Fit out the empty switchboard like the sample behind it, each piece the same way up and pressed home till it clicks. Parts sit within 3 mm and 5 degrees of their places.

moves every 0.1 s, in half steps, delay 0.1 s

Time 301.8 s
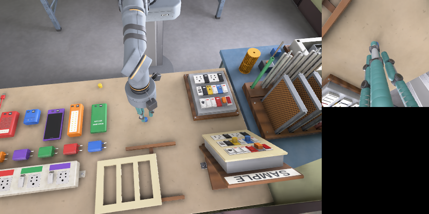C560 R482679347500600499401500488029e478596405

hold
hold
hold
hold
R501502502
hold
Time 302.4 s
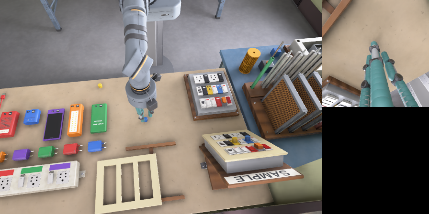C560 R482680347500600499401500488029e478595406

hold
hold
R500514500502498500500
R500530502
R500538502
R500534502
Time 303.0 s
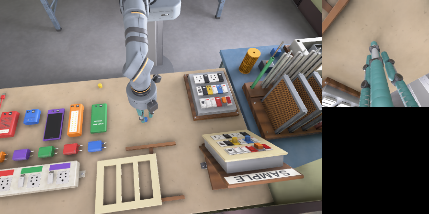C560 R482684348500600500401500487029e478597405

R500522500
R500512500500500500483
R500506500
hold
hold
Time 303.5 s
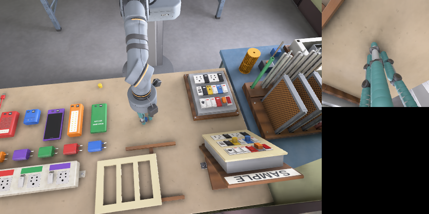C560 R482688348500600500401500487017e478599404

hold
hold
hold
R499500498
hold
hold
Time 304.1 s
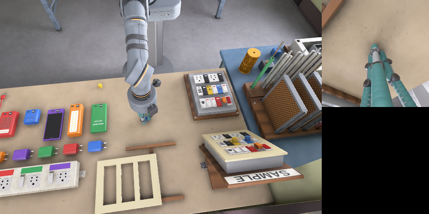C560 R482688347500600500401500487016e478599404

hold
R500488500
R503476503
R524472512
R550476521
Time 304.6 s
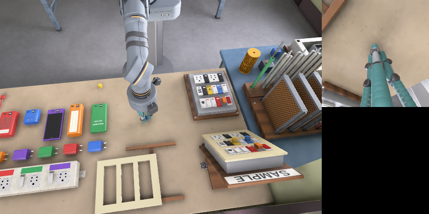C560 R484685348500600500401500487016e479596405

R579476530
R597478541
R602476544
R604476544
R604478544502498499500
